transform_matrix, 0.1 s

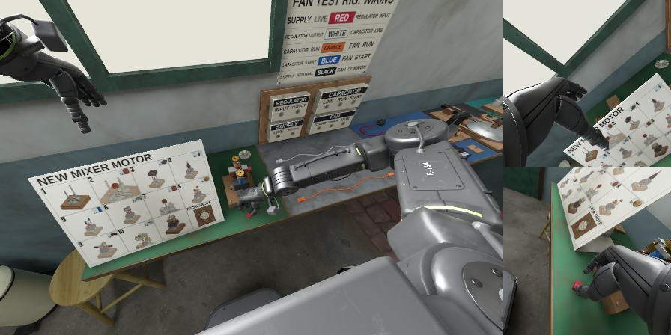R 397 -96 839, -14 11 -99, 61 80 0, 15, tips 13 20 104, 13 59 105, 6 37 62, -8 34 55, -18 33 49. L 499 178 1219, 0 0 -100, -100 0 0, 81, tips 13 10 103, 18 -89 104, 3 -90 105, -11 -90 102, -24 -88 86. Base. Camera 128 -24 1390, 63 -20 -75, -31 -95 0
right matrix: -0.784 0.606 -0.136 0.397 0.597 0.795 0.106 -0.096 0.172 0.002 -0.985 0.839; gripper: 0.015; thumb: 0.013 0.020 0.104; index: 0.013 0.059 0.105; middle: 0.006 0.037 0.062; ring: -0.008 0.034 0.055; little: -0.018 0.033 0.049
left matrix: 0.001 -1.000 -0.002 0.499 -1.000 -0.001 0.000 0.178 0.000 0.002 -1.000 1.219; gripper: 0.081; thumb: 0.013 0.010 0.103; index: 0.018 -0.089 0.104; middle: 0.003 -0.090 0.105; ring: -0.011 -0.090 0.102; little: -0.024 -0.088 0.086
base: 0.000 0.000 0.000

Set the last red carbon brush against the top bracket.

right matrix: -0.767 0.626 -0.142 0.397 0.616 0.780 0.113 -0.100 0.181 -0.001 -0.983 0.820; gripper: 0.012; thumb: 0.013 0.022 0.104; index: 0.013 0.056 0.105; ring: -0.008 0.034 0.054; little: -0.017 0.032 0.050
left matrix: 0.001 -1.000 -0.003 0.499 -1.000 -0.001 0.000 0.177 0.000 0.003 -1.000 1.219
